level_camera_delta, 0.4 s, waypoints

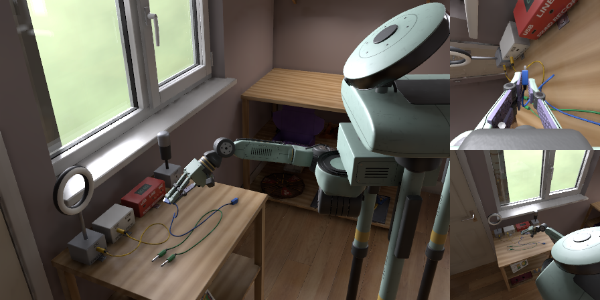R -202 802 1175, -72 56 -40, 44 82 37, 11. Base. Camera 1664, -2 47 88, 100 3 0

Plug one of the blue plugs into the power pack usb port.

R423531458459482522490 B500500500
